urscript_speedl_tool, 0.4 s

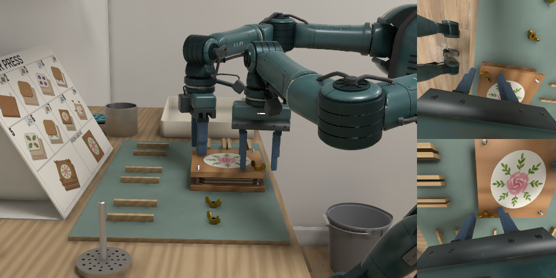R -13 326 1097, 0 100 0, 22 0 -98, 50. L 107 325 978, 0 100 0, -100 0 8, 50. Base. Camera 392, 1 27 96, 100 -2 0

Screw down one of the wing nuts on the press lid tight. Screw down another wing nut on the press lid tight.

speedl(in_tool([0.000, 0.001, -0.004, 0.00, 0.00, -1.08]), a=5) # right
rq_move(139) # right
speedl(in_tool([0.000, 0.000, 0.000, 0.00, 0.00, -0.11]), a=5) # left
rq_move(139) # left
set_base([0.000, 0.000, 0.000])
